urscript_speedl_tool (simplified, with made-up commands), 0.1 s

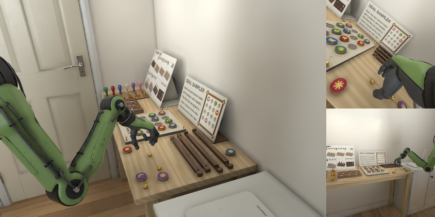R -107 493 830, 0 100 1, 87 0 49, 46, tips 15 16 125, 24 78 126, 6 77 125, -10 40 66. Base. Camera 561, -3 39 92, 100 7 0

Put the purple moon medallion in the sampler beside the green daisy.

speedl(in_tool([-0.192, -0.104, 0.000, 0.00, -0.01, 0.69]), a=5)
rq_move(132)
set_thumb([0.000, 0.000, 0.000])
set_index([0.000, 0.000, 0.000])
set_middle([0.000, 0.000, 0.000])
set_ring([0.000, 0.000, 0.000])
set_base([0.000, 0.000, 0.00])
